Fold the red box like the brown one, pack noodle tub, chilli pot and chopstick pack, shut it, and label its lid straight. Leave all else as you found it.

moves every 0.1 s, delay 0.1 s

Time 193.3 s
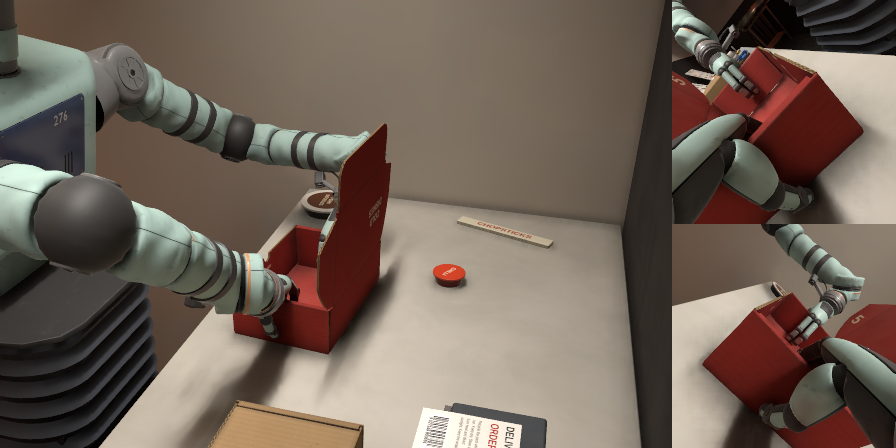C527 R483663485509597523536475590027t513521604i517560605m504561605e445581404 L503666534498600495535506593043t512489605i518433605m503433605e456629598

R500501500 Lt498500500
Rt500503500i500498500m500499500
Rt500501500
Rt499500500i500501500
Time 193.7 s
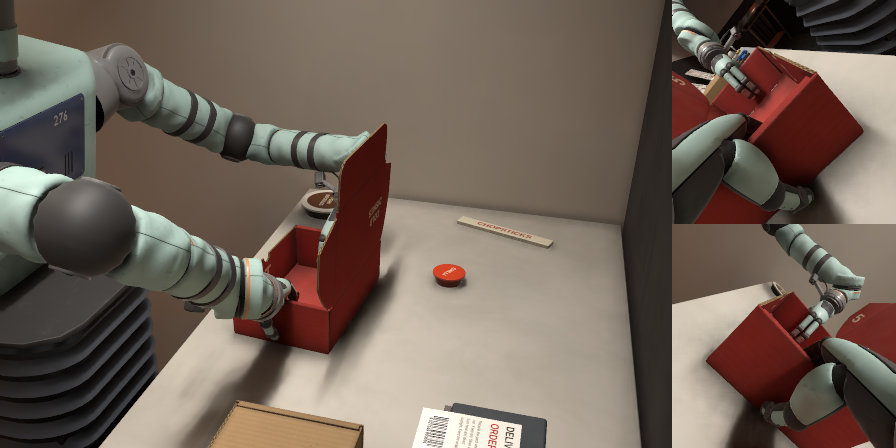C527 R483663485509597523536475590025t513521604i518559605m504559605e445581404 L503666534498600495535506593043t512489605i518433605m503433605e456629598

R501500500501500499500t500509498i500494499m500497500 Lt498500499
R503501499502499499500t501514496i500491498m500495499
R503501497502499499500t501516496i500490498m500494499
Rt501516495i500489497m500494498 Lm501500500
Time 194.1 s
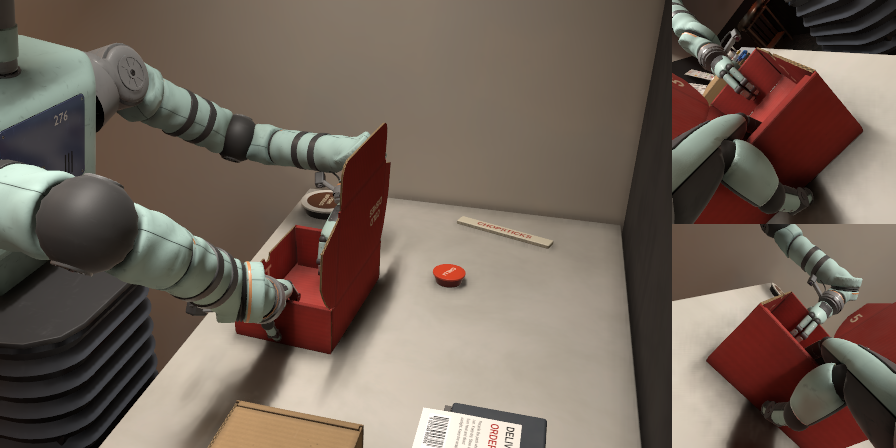C527 R484664484510596526535472590022t512523604i518558605m504559605e446580404 L503666534498600494535506593043t512489604i518433605m503433605e455629598

R499501498m500493498
Rt501517495i499487497m500492498 Lt498500501m501500501
R499501498i499486496 Li500501500
Rt502518494m500491497
